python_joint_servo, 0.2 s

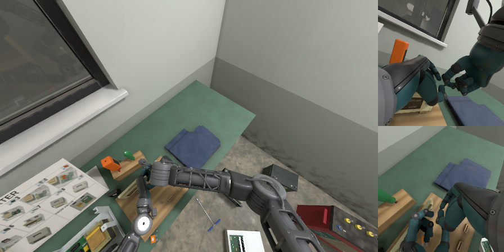R joints 52 1 -89 98 32 -84 123, 341 201 156, -25 46 -85, 87 -27 -41, 0, tips 18 36 106, 19 54 108, 7 45 63, -10 42 56. L joints -53 2 -12 123 60 30 -4, 332 211 156, 87 -27 -41, -43 -83 -36, 6, tips 18 -32 106, 18 -62 108, 7 -44 74, -10 -40 66. Torso joints 478. Base. Head 11 59. Camera 227 14 827, 51 10 -86, 20 -98 0
right.servo_j([0.908, 0.025, -1.560, 1.704, 0.566, -1.460, 2.149])
right.gripper.move(0.000)
right.move_thumb(0.018, 0.036, 0.106)
right.move_index(0.019, 0.054, 0.108)
right.move_middle(0.007, 0.045, 0.063)
right.move_ring(-0.010, 0.042, 0.056)
left.servo_j([-0.919, 0.040, -0.203, 2.144, 1.045, 0.525, -0.076])
left.gripper.move(0.006)
left.move_thumb(0.018, -0.032, 0.106)
left.move_index(0.018, -0.062, 0.108)
left.move_middle(0.007, -0.044, 0.074)
left.move_ring(-0.010, -0.040, 0.066)
torso.move(0.478)
base.move(0.000, 0.000, 0.000)
head.move(0.199, 1.028)

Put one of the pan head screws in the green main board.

right.move_thumb(0.018, 0.042, 0.103)
right.move_index(0.020, 0.049, 0.105)
left.servo_j([-0.937, 0.066, -0.211, 2.157, 1.058, 0.548, -0.076])
left.move_middle(0.007, -0.044, 0.073)
left.move_ring(-0.010, -0.040, 0.065)
head.move(0.200, 1.028)
